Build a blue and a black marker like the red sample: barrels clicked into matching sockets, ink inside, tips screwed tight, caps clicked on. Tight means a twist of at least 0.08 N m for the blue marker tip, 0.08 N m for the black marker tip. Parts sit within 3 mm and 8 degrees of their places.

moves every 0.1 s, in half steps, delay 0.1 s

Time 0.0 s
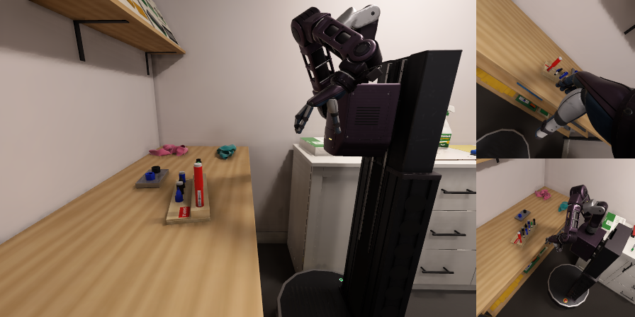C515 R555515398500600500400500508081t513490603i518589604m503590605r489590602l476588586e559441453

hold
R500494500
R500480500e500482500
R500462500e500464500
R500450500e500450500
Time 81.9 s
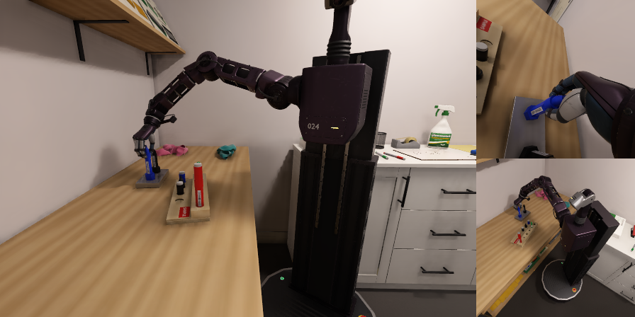C515 R415549463500600500448500415019t511524604i520555605m506555604r492534552l483533547e476466484

R502500500500612500500i499493498r500500498l500500498
R502500500500612500500t503511497r500500498
R502500500500612500500
R502500500502612500500r500501498l500501498
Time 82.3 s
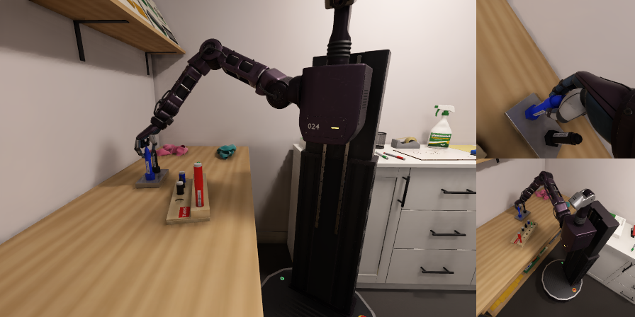C515 R415549463501600499404500473018t512524604i520555605m506555605r492533550l482533545e480456483

R500498500502612500500
R500500500502610500500
R500500498502610501500
R501498498502610501500r500501499l500501499
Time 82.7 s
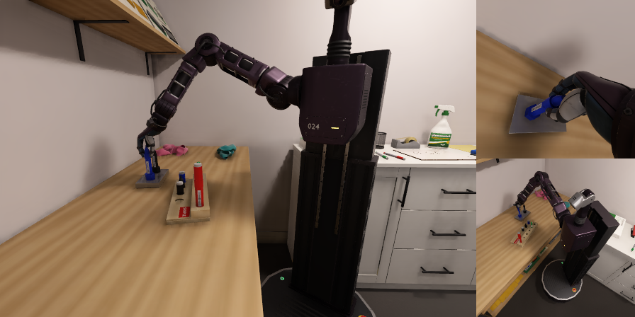C515 R415549463500600499411501546018t512524604i520555605m506555605r492534548l482534543e477454473

R502498500502610500500e471534445
R500500500500610500500
R500500500500612500500
R501500498500596500500
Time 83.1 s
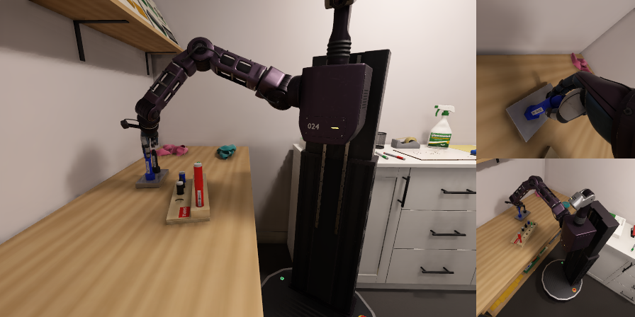C515 R415549463500600500466500594018t512524604i520555605m506555605r492535548l482535543e472460462

R501498498500570500500
R502498500500540500500
hold
hold
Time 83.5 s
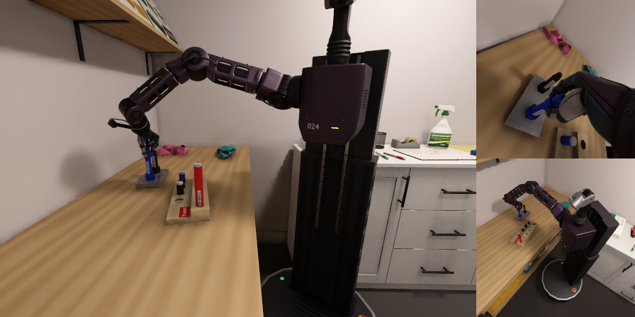C515 R415549463500600500508500600018t512524604i520555605m506555605r492535548l482535543e468468456

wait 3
R502498501
R501498504
hold
R502498501
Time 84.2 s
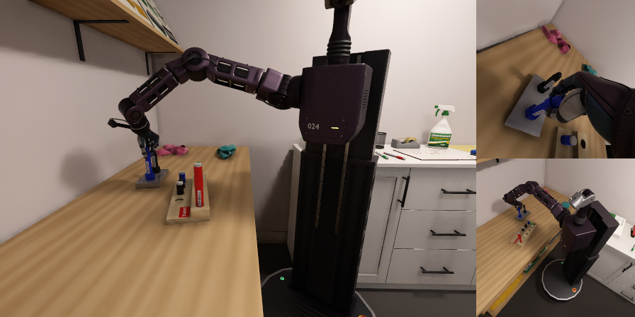C515 R415549463500600500508500600018t512524604i520555605m506555605r492535548l482535543e468468457

Rt503510498m499496499r500501499
Rt503509498i499495499m499497499
Rt502504499i500497499m500498499
R502498500500498500500t500501500i501500500m501500500r500499501
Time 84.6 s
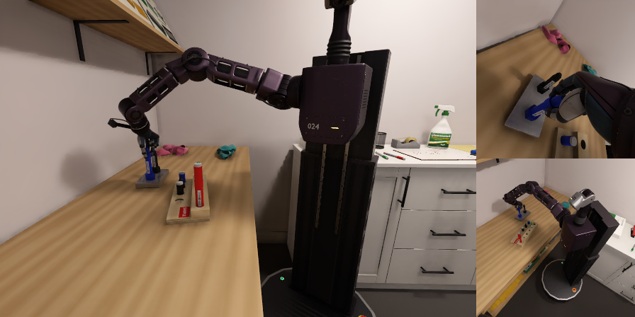C515 R415549463500600500508500600019t512523604i520555605m505554605r492536547l482535543e468468457

R502498501500492500500t500498500i500502500m501503500
R501496504500480500500t500496500i499504500m500505500
R499494504500456500500i499504500e512470516
R500496502498424500500
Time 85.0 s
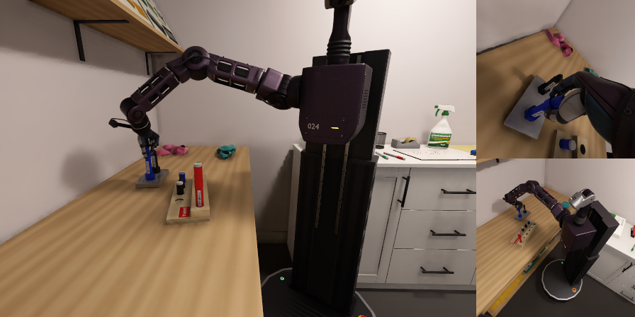C515 R414549464500600500499500600025t512520604i520558605m506558605r492535548l482535543e469467458

R502496500500400500500
R504498501500388500500e530452551
R504498501500386500500
R504498499498386500500
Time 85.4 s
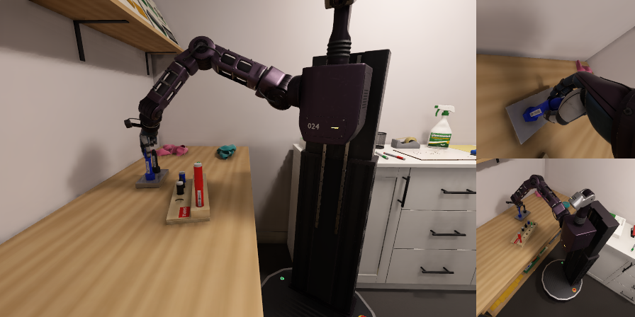C515 R414548464501600500438500578029t513518604i520560605m505560605r492535548l482535543e473458465

R504500499498386500500e527482562
R502500500500386500500i500501500r500500502l500499503
R502500500500388500500m500501500r500499505
R501498498500388502500l500498505
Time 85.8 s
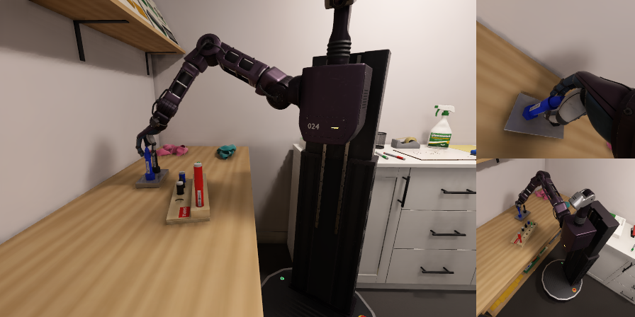C515 R414548464501600500401501514029t513519604i520560605m505560605r492535549l482534544e478454476

R502498500499388502500t500499500l500500503
R502498500498388500500r500500502l500500502
R500498500500388500500r500500503l501500503
R501500498500388500500l501499502
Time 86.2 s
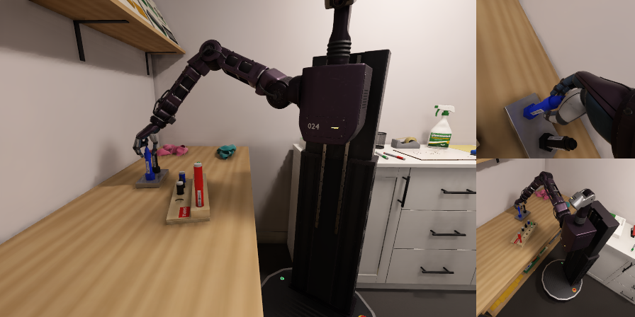C515 R415548464500600500419500442030t512518604i520561606m505561605r492534553l482534548e480457483

R501500496500386500500t500503500i500498500
R501500496500388498500t501508499i500496499m500498500r500500499l500500499
R504498499500406498500t500505500i500494500m500496501r499500500l500500501
R505498503500442498500t500501500l500500501
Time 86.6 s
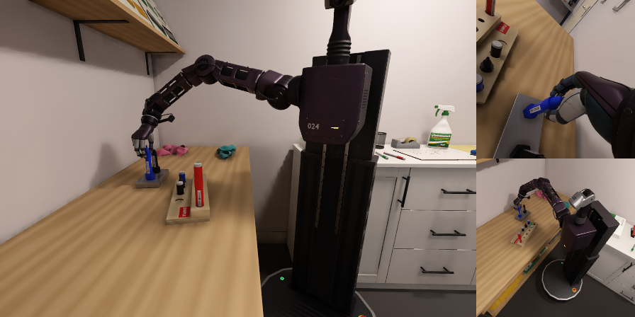C515 R414549463500600501481500402024t513522604i520558605m505560605r492534555l482533549e474470483

R505498503500472500500t499497500i500501500m500495500r500500501
R506498501500490500500t500501500i500498499m500499499
R506500499500504500500t500506499i500496499m500498499r500500499l500500499
R505502495500520500500t501511498i499493499m500497499r500500497l500500498
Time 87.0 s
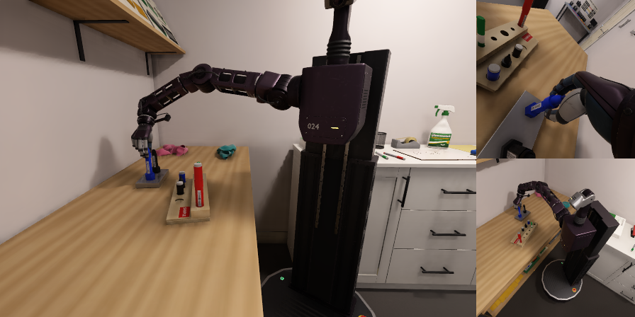C515 R414549464500600501500501400023t513522604i520558605m505556605r492534556l482533550e472478481

R504500493500546500500t501510498i499493499m500496499l501500498
R504500493500578500500l501500498
R503500497498600500500t502511497i499493498m500495498r500500498l501500498
R502500501500610500500r500500498
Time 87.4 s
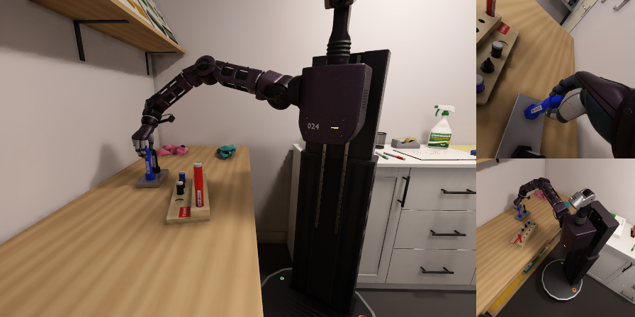C515 R414549463500600500464500407019t512524604i520556605m505555605r492534553l483533548e475470484

R502498501500612500500r500500498l500500498
R502498501502612500500r500500498l500500498
R502500500502612500500
R502500500502612500500t502511497r500500498l500500498
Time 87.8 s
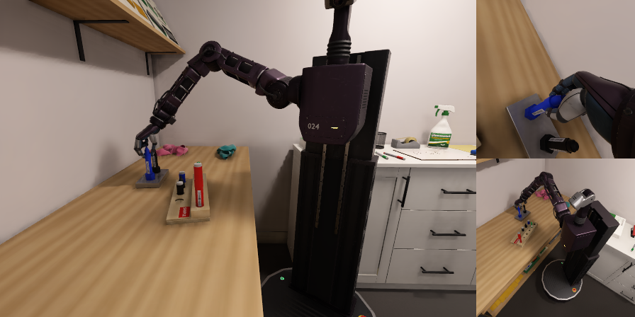C515 R415549463501600500410501456018t512524604i520556605m506555605r492534550l482533546e480458484

R502498500500610502500
R500498500502610501500
R500498500502610501500r500501499l500501499
R500498500502612500500
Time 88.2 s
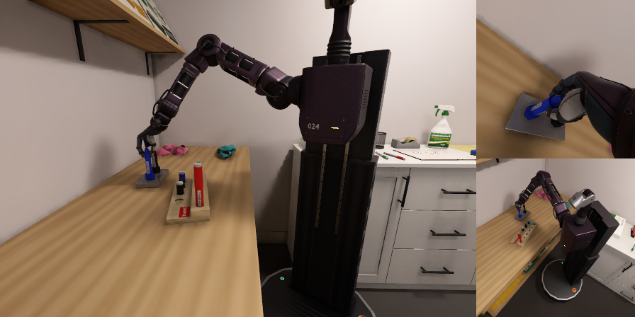C515 R415549463500600499404501528018t512524604i520556605m506554604r492534549l482533544e479454476

R500498500500612500500e472524439
R500498500500610500500
R500498500502610500500t503512497m499496499r499501499l500501499
R500498500502610500500
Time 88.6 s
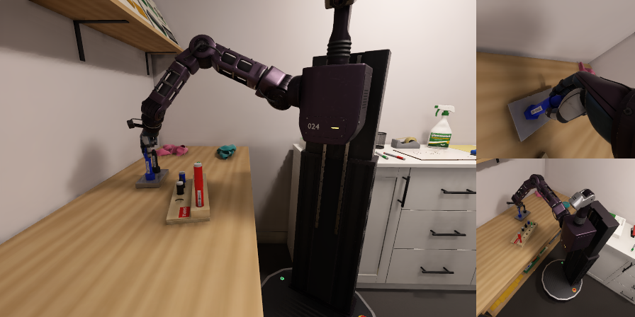C515 R415549463500600499449501586018t512524604i520555605m505554604r492534548l482534543e474457464

R500498500500596500500
R500498500500570500500
R502498501500540502500
R502498501
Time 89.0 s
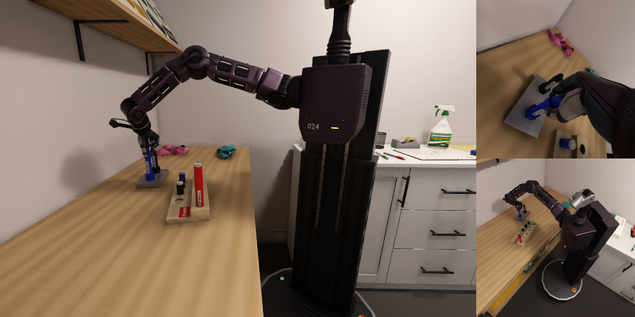C515 R415549463501600500504500600018t513524604i520556605m505554605r491535547l482535543e469467457

hold
hold
R500498502500498500500t501506498i500496499m500498499
R500498502500494500500t500501500i500501500m500499500
R501496504500484500500t500498500i500502500m500502500
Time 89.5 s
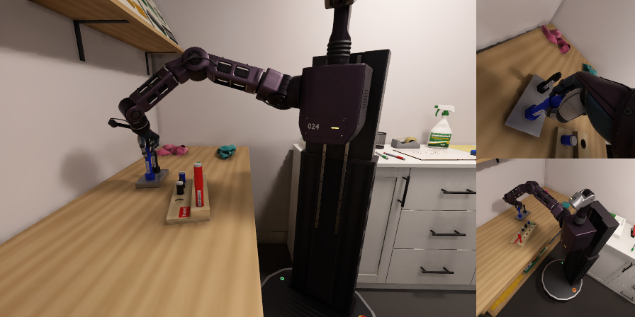C515 R415549463500600500508500600019t512524604i520555605m505554605r491535547l482535543e468468456

R499494504500470500500t500496500i500505500m500505500e506482509
R499496504500440500500
R500496502500410500500
R504498501500392500500t501500500e527448547
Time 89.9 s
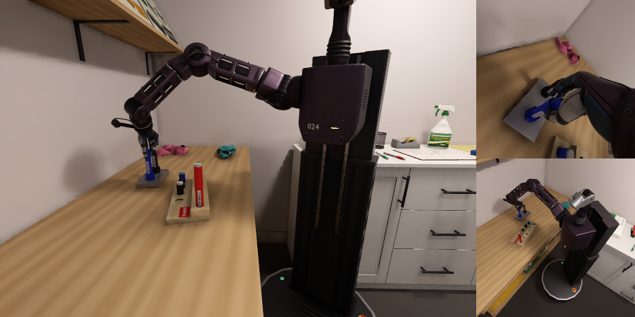C515 R414549464500600500480500598028t512519604i520560605m505559605r491535547l482535543e470464459

R504498501500388500500
R504498499500388500500
R504498499498388500500e528476557
R502500500498388500500
